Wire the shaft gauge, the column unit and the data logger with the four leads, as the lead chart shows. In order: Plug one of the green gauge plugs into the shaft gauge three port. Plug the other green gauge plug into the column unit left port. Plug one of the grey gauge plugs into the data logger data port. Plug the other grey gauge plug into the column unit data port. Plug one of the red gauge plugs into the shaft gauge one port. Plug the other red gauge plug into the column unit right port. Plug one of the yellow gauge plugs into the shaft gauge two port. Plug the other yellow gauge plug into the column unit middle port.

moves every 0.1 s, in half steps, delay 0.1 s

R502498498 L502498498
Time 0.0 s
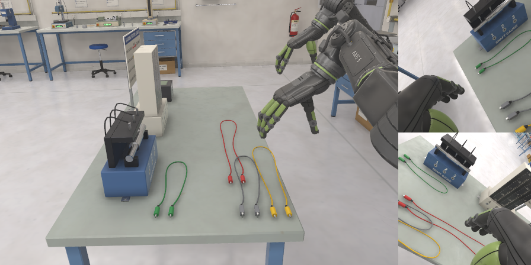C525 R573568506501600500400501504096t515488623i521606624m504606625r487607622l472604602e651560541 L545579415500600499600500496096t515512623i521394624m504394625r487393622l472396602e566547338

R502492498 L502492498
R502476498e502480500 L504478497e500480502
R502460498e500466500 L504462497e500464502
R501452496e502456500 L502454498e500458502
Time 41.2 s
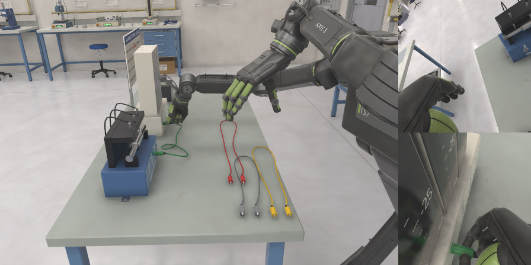C525 R456636558451583474508534594001t516536605i518558608m507545563r490543556l478542551e554588542 L525568418501600499598500521096t515512623i521394624m504394625r487393622l472396602e564536349

R484494486500506502500
R484494486500502502500
R482494487
R480494487
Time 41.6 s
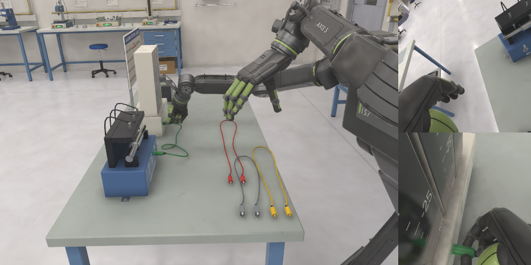C525 R456636558450583476512534593000t514536605i518558608m507545563r490543556l478542551e553588540 L525568418501600499598500521096t515512623i521394624m504394625r487393622l472396602e564536349

hold
hold
hold
R500498498
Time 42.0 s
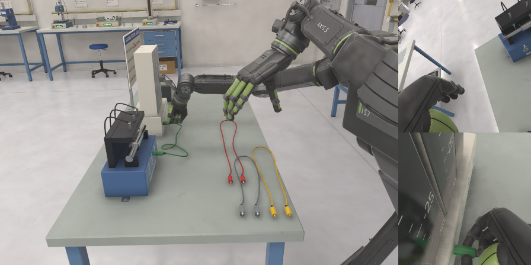C525 R455636558450583476512534593000t514536605i518558608m507545563r490543556l478542551e552588539 L525568418501600499598500521096t515512623i521394624m504394625r487393622l472396602e564536349

R502498498t505518490i504480488
Rt501507497i501493497
Rt499499500i500501500
Rt500497501i500503500
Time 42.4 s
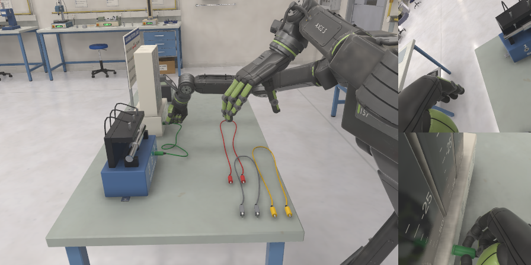C525 R455636558449583476511534593001t513536605i518558608m507545563r490543556l478542551e554588541 L524569417501600499598499522096t515512623i521394624m504394625r487393622l472396602e564536349

Rt500495501i499505500
Rt502493502i499506499m500499505r500498503l501498502
Rt503497500m500498507r500499503l500499503
Rt503499500i500502500m500499507r500498506l500498505
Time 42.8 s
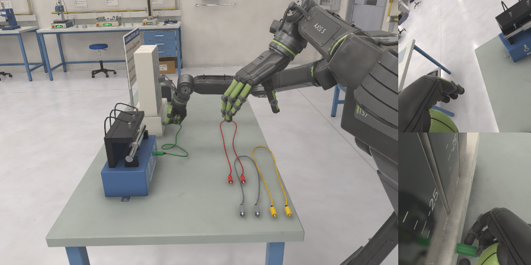C525 R455637557450583475511534593010t514529607i517565608m507544566r490542558l479541552e553588541 L524569418501600499598499522096t515512623i521394624m504394625r487393622l472396602e564536349

R506496501t502498500i500501500m500498505r500499504l500499504
R510494500t501498500m500500504
R514488502500498500500m499501504r500500502l500500502
R524482498500494500500r500500502
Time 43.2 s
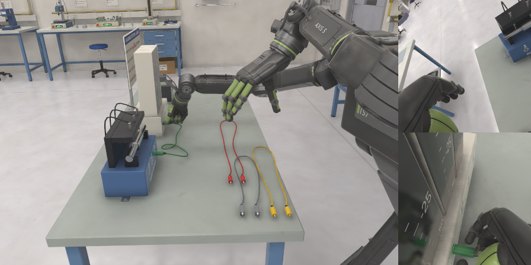C525 R456636558450583475511534593012t517527607i517566608m507542573r490541562l478540557e554588542 L524569418501600499598499521096t515512623i521394624m504394625r487393622l472396602e564536349

R535476492500492502500m500501501r500500502l500500502
R544478474502484502500r500500502
R549482455502476502500l501500501
R550492433502470502500r500499501
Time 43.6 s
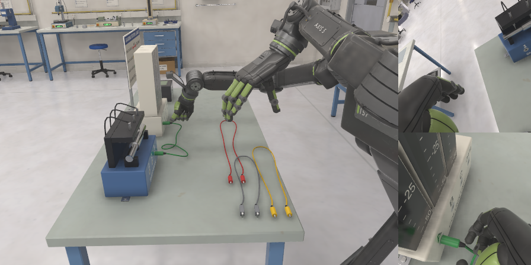C525 R464632554452583472502533594013t517527606i517567608m506544574r490541565l478540559e562587549 L525569418501600499598499521096t515512623i521394624m504394625r487393622l472396602e564536349

R551498415502466502500
R550502407502464502500
R550502407504464501500e526484520
R550502407504462501500
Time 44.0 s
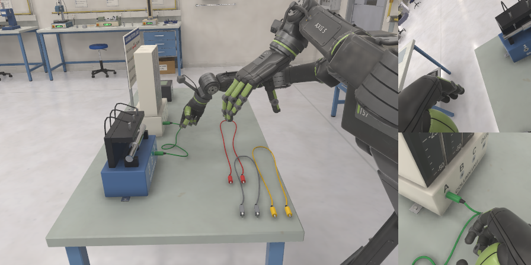C525 R474633535459583462478531592013t517527606i517567608m506544575r490540566l479540559e571585556 L524569418501600499598499521096t515512623i521394624m504394625r487393622l472396602e564536349

R550502409502462500500
R550502409502464500500
R550502407502464502500
R549502405502462502500
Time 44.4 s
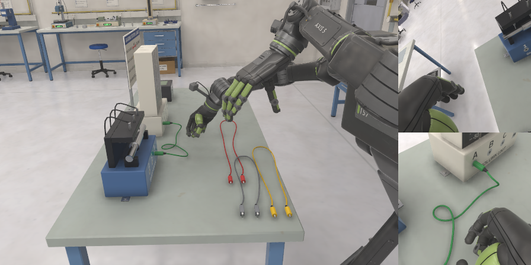C525 R485634515470584454453529583013t517527606i517567608m506544575r490540566l479540559e575583558 L524569418501600499598499521096t515512623i521394624m504394625r487393622l472396602e564536349

R550504407502462502500
R550504407502462502500
R549502405502464502500
R549502405502464502500e483522483
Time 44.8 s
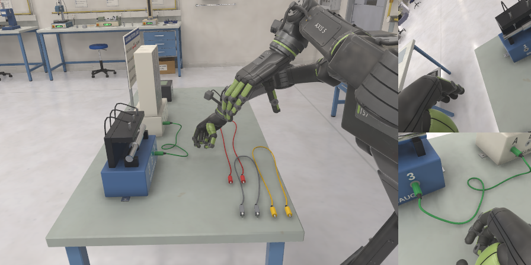C525 R496635494483584449431527567013t517527606i517567608m506544575r490540566l479540559e575586557 L524569418501600499598499521096t515512623i521394624m504394625r487393622l472396602e564536349

R549502405502464502500
R549502405504464501500
R549504405504462501500
R549504405502462500500
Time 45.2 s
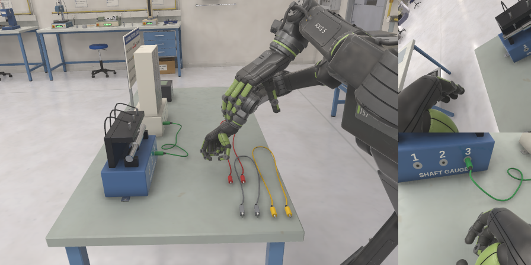C525 R507636473497586448415525547013t517527606i517567608m506544575r490540566l479540559e571592553 L524569418501600499598499521096t515512623i521394624m504394625r487393622l472396602e564536349

R549502405502464500500
R549502405502464502500
R549504405502464502500e465532449
R545502414502468502500
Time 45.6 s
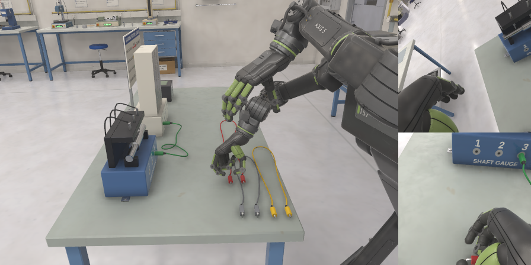C525 R518637453510586451406524522013t517527606i517567608m506544575r490540566l479540559e564601543 L524569418501600499598499521096t515512623i521394624m504394625r487393622l472396602e564536349

R539500427502472502500
R530500448502480500500
R519500468502488500500
R510500484500494500500
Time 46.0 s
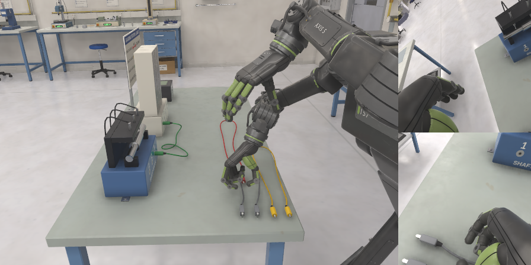C525 R525638439519587455403523505013t517527606i517567608m506544575r490540566l479540559e558606533 L524569418501600499598499521096t515512623i521394624m504394625r487393622l472396602e564536349

hold
R502498500
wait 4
R502500500
hold
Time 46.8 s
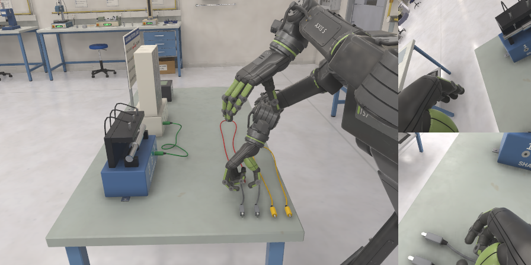C525 R526638438520587455403523503013t517527606i517567608m506544575r490540566l479540559e558607532 L524569418501600499598499521096t515512623i521394624m504394625r487393622l472396602e564536349

hold
hold
R498500488
R496504474500498500500
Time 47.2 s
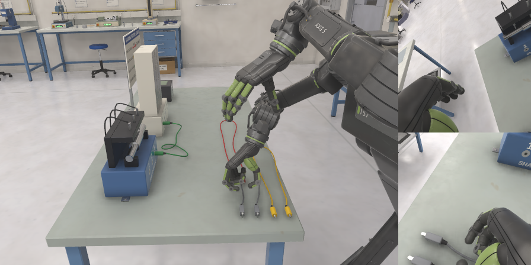C525 R526638438519587455403523503013t517527606i517567608m506544575r490540566l479540559e558607532 L524569418501600499598499521096t515512623i521394624m504394625r487393622l472396602e564536349

R491512457
R489518447502498500500
R492522453502498500500
R496524466500498500500
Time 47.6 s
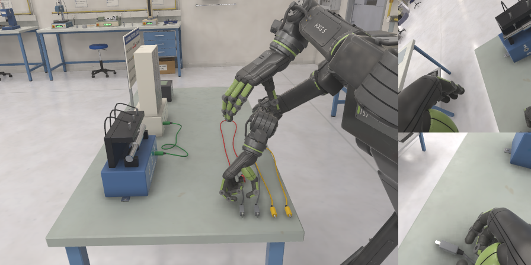C525 R523642429521587456403524502013t517527606i517567608m506544575r490540566l479540559e555610524 L524569418501600499598499521096t515512623i521394624m504394625r487393622l472396602e564536349

R499520482
R503516493
R504510497
R504506499
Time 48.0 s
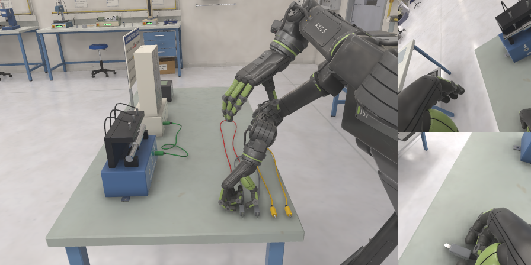C525 R523646426521587456403524501012t517527606i518566607m506544575r490540566l479540559e555613520 L525569418501600499598499521096t515512623i521394624m504394625r487393622l472396602e564536349

R504506499
hold
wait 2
R504506499t500505500i500496501
hold
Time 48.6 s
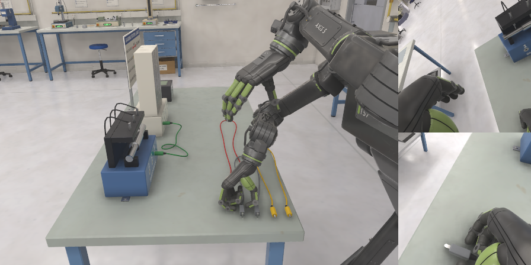C525 R522646426520587456403523501012t517527606i518566607m506544575r490540566l479540559e555613520 L525569418501600499598499521096t515512623i521394624m504394625r487393622l472396602e564536349

R502506500i500496501
R500506498502500500500t500503500i500495500
R498504498501500506500i500495500
R498504498500500512500t500498500i501495500
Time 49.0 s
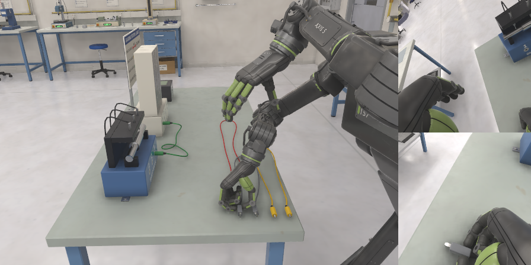C525 R521646425519588456402522502004t518532607i518560608m506544574r490540566l479540559e555613519 L524569418501600499598499521096t515512623i521394624m504394625r487393622l472396602e564536349

R498504500501500520500t500498500i500499500
R500504500500500526500t500501499i501499499m500500499
R504506499500500526500t500505498i501497497m500500497r500500497l500500498
R504500499499500520500t500506498i501495498
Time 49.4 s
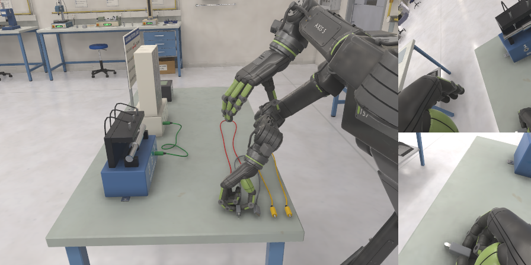C525 R520647426506590456400507501003t518532606i519557607m506544574r490540566l479540559e557614520 L524569418501600499598499521096t515512623i521394624m504394625r487393622l472396602e564536349

R502498500500500512500t500502499i500497499m500500497r500500497l501500497
Rt500501500m500500497r500500497
Rm500500497l500500498
Rm500500497r500501498l500500498
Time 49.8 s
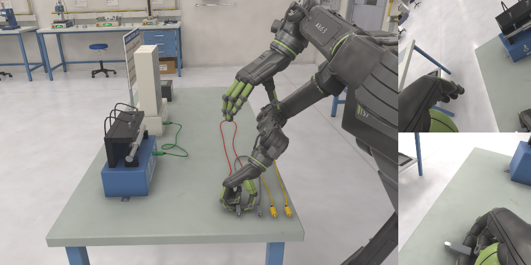C525 R520647425499590456400499501002t518534606i519557608m506544570r490540562l479540556e559615521 L525568418501600499598499521096t515512623i521394624m504394625r487393622l472396602e564536349

Rl500501498
R502494500t500503499i501496498m500500498r500501499
R502488500498502498500t500504498i501495497m500500497r500501498l500501498
R502476502495504497500t500506498i501493497r500501498
R503462504495506493500m500501498r499501498l500501498
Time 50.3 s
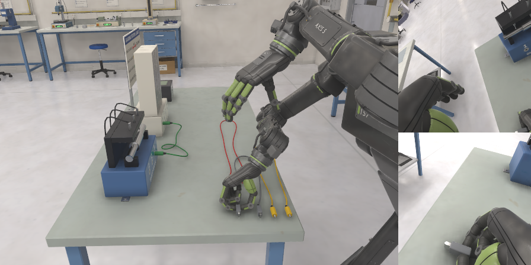C525 R520646426499590456400500502001t518534606i519557608m506544566r490541559l479541553e558615521 L524569418501600499598499521096t515512623i521394624m504394625r487393622l472396602e564536349

R501452506492508491500m500501498r499501498
R502446512488512488500
R503444520485516482500
R502444526482518479500e495482521
